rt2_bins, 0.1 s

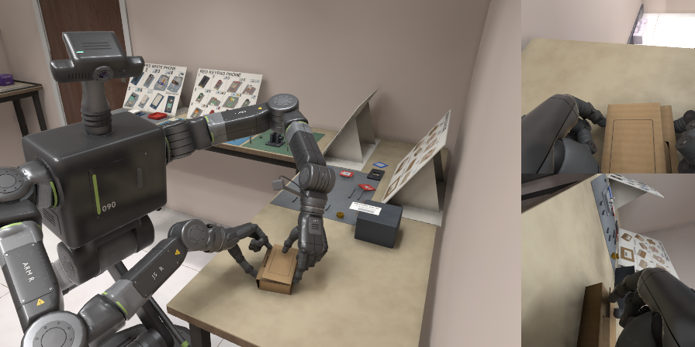R 396 175 38, 58 36 -73, -26 93 25, 52, tips 16 1 124, 15 92 125, 6 44 75, -10 40 66, -21 39 59. L 469 203 38, -35 -14 -93, -76 63 19, 58, tips 16 3 124, 15 -96 126, 6 -44 75, -10 -40 66, -21 -40 60. Base. Camera 859 -424 633, -56 71 -43, 79 62 0

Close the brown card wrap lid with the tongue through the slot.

0 128 128 128 128 128 128 118 128 128 128 128 128 128 128 128 128 128 128 128 128 128 128 128 128 128 128 128 128 141 128 128 128 128 128 128 128 128 128 128 128 128 128 128 128 128 128 128
